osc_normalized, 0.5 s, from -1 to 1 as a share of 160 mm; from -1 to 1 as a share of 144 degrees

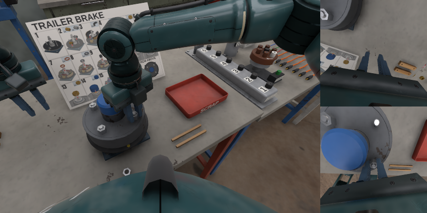R 377 71 113, -2 -1 -100, 72 -70 0, 18. L 390 338 127, 0 -1 -100, -63 78 0, 25. Base. Camera 108 0 450, 66 0 -75, 0 -100 0

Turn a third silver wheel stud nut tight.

[-0.001, -0.001, -0.002, -0.002, -0.003, -0.415, 0.76, 0.000, 0.000, 0.000, 0.000, 0.000, 0.000, 0.54, 0.000, 0.000, 0.000]
